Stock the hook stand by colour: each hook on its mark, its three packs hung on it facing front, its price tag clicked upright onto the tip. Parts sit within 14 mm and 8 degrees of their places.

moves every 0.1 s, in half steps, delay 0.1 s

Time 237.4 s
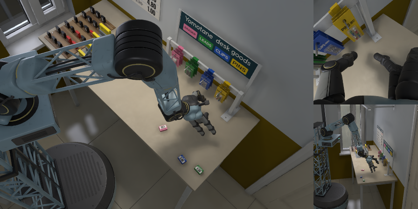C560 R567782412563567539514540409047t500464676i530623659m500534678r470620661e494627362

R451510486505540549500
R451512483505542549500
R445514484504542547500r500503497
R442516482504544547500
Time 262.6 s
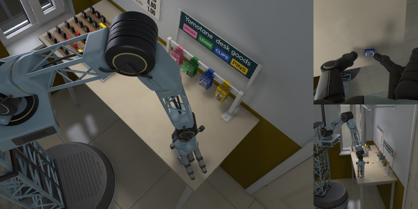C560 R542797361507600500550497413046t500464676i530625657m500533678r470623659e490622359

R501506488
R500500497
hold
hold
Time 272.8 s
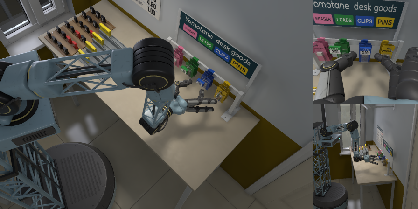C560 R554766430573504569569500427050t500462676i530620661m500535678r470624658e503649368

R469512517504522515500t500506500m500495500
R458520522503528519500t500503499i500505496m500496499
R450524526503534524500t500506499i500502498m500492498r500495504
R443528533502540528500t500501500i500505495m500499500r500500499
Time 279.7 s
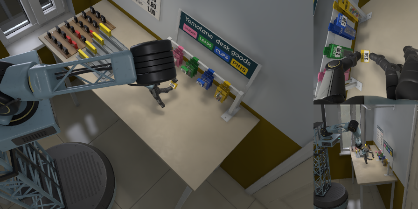C560 R528779443580559505454567442022t500475676i530609668m500520678r470608669e503649371

R579478438548500453500e511560428
R588478437550496457500e505550426
R591478439548490463500e499544421
R587480441543486469500e495538416
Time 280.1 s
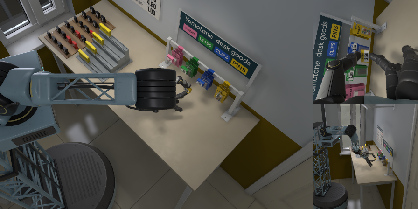C560 R546773430595524521482595474022t500474676i530606670m500520678r470606671e505660356

R578482447537484475500e492534424
R567482456531484480500e491528440
R556486466525486486500
R541490473517488490500
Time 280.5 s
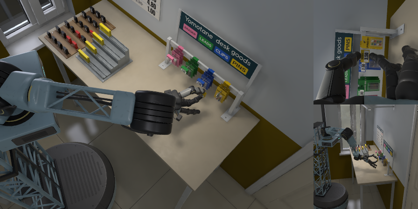C560 R561768420594501533499600498022t500474676i530606670m500520678r470606671e504666341

R526494484510492492500
R513496492505496496500
Rm500495499
Rt500503499i500501499m500496499r500502499
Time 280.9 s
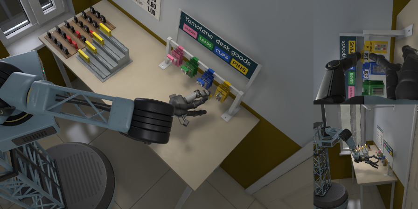C560 R566767418592495538503600505022t500474676i530606670m500520678r470606671e503668336

Ri500502499r500503498
Ri500503498r500503498
Rr500503498
hold
hold
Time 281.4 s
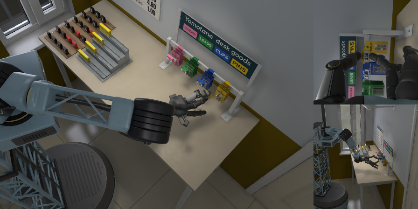C560 R566767417592495538503600505022t500475676i530608669m500520678r470608669e503668336

R513500495499500502500
R528500488497502505500
R536500486494502505500
R534500487494502505500
R525502496
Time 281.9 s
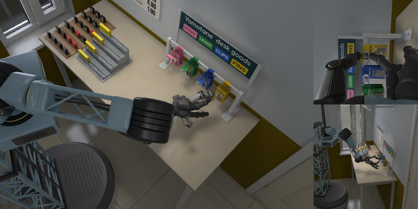C560 R570767416593498537501600503022t500475676i530609668m500520678r470610668e502666335

R517502504
R512500511499500502500
R512500511
hold
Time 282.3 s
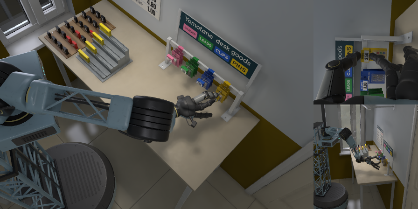C560 R574767416593500537499600501022t500475676i530609668m500520678r470610668e502665336

hold
hold
hold
hold
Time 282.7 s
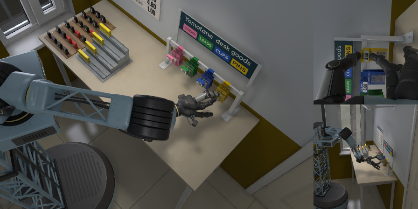C560 R575767417593501537499600501022t500474676i530609668m500520678r470610668e502665337

R504500505i500501500m500494498
R507500507t500504499i500499501r500499501
R508500510i500498502r500498502
R507500507i500497502m500494498r500497502
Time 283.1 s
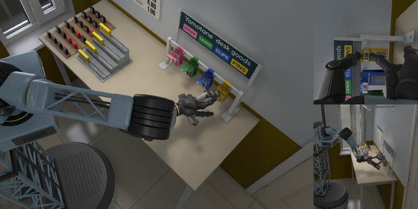C560 R576767418593501537499600501022t500474676i530610669m500520678r470610668e502665337

Ri500497501m500493498r500497502
Rt500506498i500498501m500492497
Ri500495502m500491497r500496502
Rt500507498i500492504m500490497r500495503
Rt500509497i500492504m500488496r500494503
